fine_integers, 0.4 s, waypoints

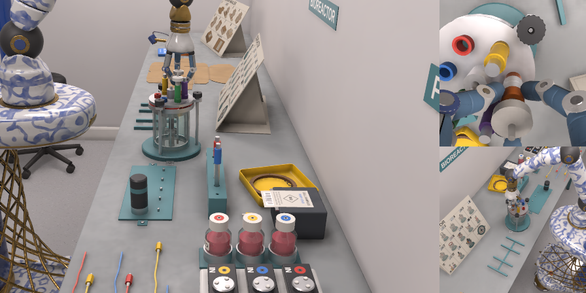R 459 177 219, -3 -1 -100, 68 73 -3, 18, tips 0 -18 146, 15 8 146, -14 7 147. Base. Camera 705 -1297 668, -7 91 -41, 100 9 3
45947,17682,21867,-11508,-29029,345,1774,0,-1763,14591,1539,842,14623,-1351,749,14660,0,0,0

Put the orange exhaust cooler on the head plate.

45939,17678,21896,-11506,-29024,350,2461,0,-2237,14615,1921,1073,14652,-1774,1032,14684,-7,-2,1
